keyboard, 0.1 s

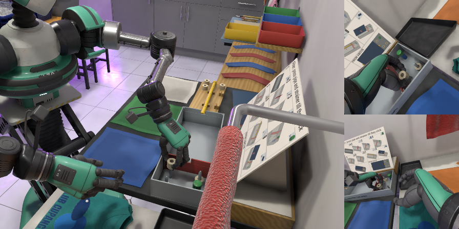R -131 483 458, 43 62 66, 84 0 -55, 50, tips 15 14 125, 24 79 126, 6 79 125, -10 40 66, -21 39 60. L 24 587 600, -4 100 1, -81 -4 59, 19, tips 15 -29 124, 24 -62 125, 6 -64 125, -10 -42 56, -22 -42 51. Base. Camera 664, 3 57 82, 100 -4 0

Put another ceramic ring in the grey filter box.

L> f2 x15
